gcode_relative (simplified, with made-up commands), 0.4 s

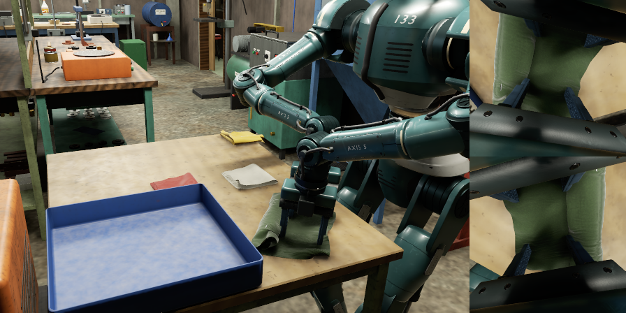R 322 43 16, 10 2 -99, 76 -64 7, 70. L 389 111 17, 0 -10 -99, -75 66 -7, 70. Base. Camera 891 757 518, -43 -83 -37, -89 45 2

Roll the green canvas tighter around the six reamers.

T1 G91 G1 X-0.3 Y-0.4 Z0.0 A0.0 B0.0 C0.0 S71.4
T2 G91 G1 X0.0 Y0.0 Z0.0 A0.0 B0.0 C0.0 S71.2
